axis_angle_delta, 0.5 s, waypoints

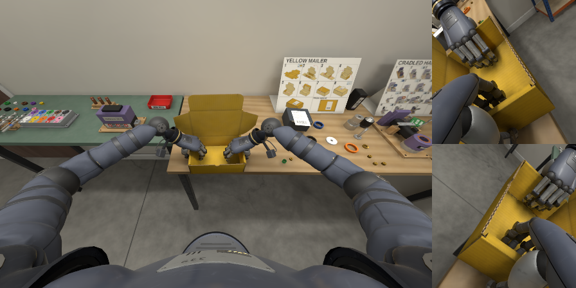R 484 -98 876, 1 1 -100, -5 100 1, 60, tips 15 12 124, 21 86 125, 3 86 124, -13 80 122, -27 81 109. L 486 100 887, 0 -2 -100, -4 100 -2, 35, tips 15 -24 123, 21 -73 125, 4 -76 125, -12 -73 122, -28 -73 109. Base. Head 0 52. Camera 123 0 1454, 62 0 -79, 0 -100 0

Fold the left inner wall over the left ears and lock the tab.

right position: -0.1 -0.4 -1.0; rotation: -0.99 0.16 0.03 1.8; gripper: 5.7; thumb: 0.0 0.0 0.0; index: 0.0 -0.4 0.0; middle: 0.0 -0.2 0.1; ring: 0.0 0.0 0.0; little: 0.0 0.0 0.0
left position: 0.1 0.6 -0.3; rotation: 1.00 0.03 0.02 0.8; gripper: 1.2; thumb: 0.0 -1.2 -0.2; index: 0.0 0.9 -0.1; middle: 0.0 0.6 0.0; ring: 0.0 0.3 -0.1; little: 0.1 0.4 0.0
base: 0.0 0.0 0.0
